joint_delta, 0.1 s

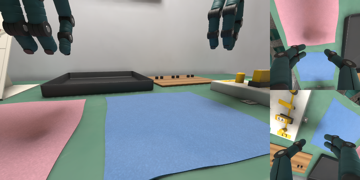R joints 146 98 -96 124 -66 91 118, 409 -282 135, -1 1 -100, -46 89 1, 50, tips 0 -34 145, 12 33 146, -12 33 147. L joints 125 52 -64 116 -73 99 85, 399 44 122, -1 1 -100, 98 -17 -1, 50, tips 0 34 145, 12 -33 147, -12 -33 147. Torso joints 331. Base. Head -14 14. Camera 179 -23 102, 94 -24 -25, -25 -97 0

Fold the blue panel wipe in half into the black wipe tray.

R486501507520497485436501t500500500i500500500m500500500 L504470490493488491529501t500500500i500500500m500499500 B500500500
